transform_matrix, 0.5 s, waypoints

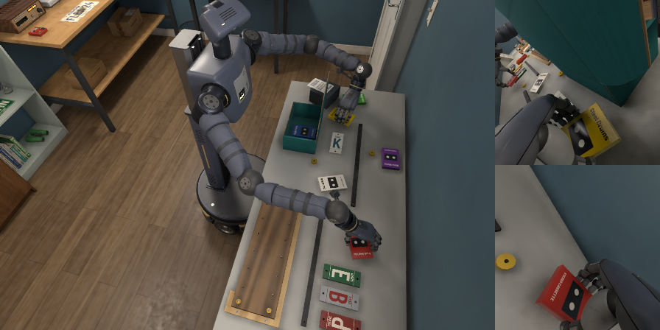R 725 -442 58, 8 -19 -98, 92 39 0, 65, tips 15 8 124, 21 87 125, 4 88 125, -13 83 122, -28 84 109. L 545 177 55, 0 0 -100, 29 96 0, 65, tips 16 -6 124, 21 -86 126, 4 -86 125, -13 -86 122, -28 -83 109. Base. Camera 588 -971 1135, -27 54 -80, 93 36 -8
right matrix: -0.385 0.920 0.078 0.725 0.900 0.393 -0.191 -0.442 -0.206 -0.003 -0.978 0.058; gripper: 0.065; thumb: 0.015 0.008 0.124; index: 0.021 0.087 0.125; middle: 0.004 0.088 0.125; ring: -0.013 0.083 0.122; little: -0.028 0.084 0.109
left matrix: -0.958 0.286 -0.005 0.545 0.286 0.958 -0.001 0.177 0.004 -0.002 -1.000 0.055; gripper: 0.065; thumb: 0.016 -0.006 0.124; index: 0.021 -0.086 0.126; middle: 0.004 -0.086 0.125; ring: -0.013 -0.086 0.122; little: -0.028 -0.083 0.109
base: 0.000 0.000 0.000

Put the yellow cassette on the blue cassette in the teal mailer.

right matrix: -0.554 0.828 0.080 0.649 0.816 0.560 -0.142 -0.392 -0.162 -0.013 -0.987 0.117; gripper: 0.050; thumb: 0.016 0.028 0.122; index: 0.021 0.076 0.125; middle: 0.005 0.080 0.124; ring: -0.013 0.081 0.122
left matrix: -0.968 0.250 -0.003 0.545 0.250 0.968 -0.003 0.177 0.002 -0.004 -1.000 0.191; gripper: 0.050; thumb: 0.016 -0.026 0.123; index: 0.021 -0.074 0.125; middle: 0.004 -0.080 0.124; ring: -0.012 -0.085 0.121
